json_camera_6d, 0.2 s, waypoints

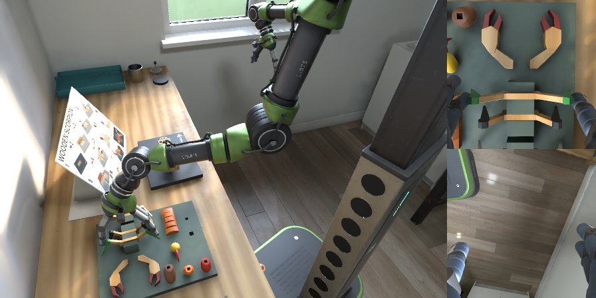R 198 -404 1450, -3 75 66, -63 -52 57, 126, tips 0 -75 146, 12 74 147, -12 74 147. L -275 249 865, 6 91 42, -97 16 -20, 126, tips 0 70 146, 12 -78 144, -12 -69 147. Base. Camera 851, 3 -75 -66
{"right": {"position": [0.198, -0.404, 1.450], "rotation": [-0.773, 0.399, -0.492, -0.633, -0.522, 0.571], "gripper": 0.126, "thumb": [0.000, -0.075, 0.146], "index": [0.012, 0.074, 0.147], "middle": [-0.012, 0.074, 0.147]}, "left": {"position": [-0.275, 0.249, 0.865], "rotation": [0.251, 0.389, -0.886, -0.966, 0.161, -0.203], "gripper": 0.126, "thumb": [0.000, 0.070, 0.146], "index": [0.012, -0.078, 0.144], "middle": [-0.012, -0.069, 0.147]}, "base": [0.000, 0.000, 0.000]}

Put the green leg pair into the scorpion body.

{"right": {"position": [0.198, -0.404, 1.450], "rotation": [-0.773, 0.399, -0.493, -0.633, -0.523, 0.571], "gripper": 0.126, "thumb": [0.000, -0.075, 0.146], "index": [0.012, 0.074, 0.147], "middle": [-0.012, 0.074, 0.147]}, "left": {"position": [-0.274, 0.243, 0.860], "rotation": [0.251, 0.389, -0.887, -0.966, 0.161, -0.202], "gripper": 0.111, "thumb": [0.000, 0.060, 0.149], "index": [0.012, -0.079, 0.144], "middle": [-0.012, -0.053, 0.150]}, "base": [0.000, 0.000, 0.000]}
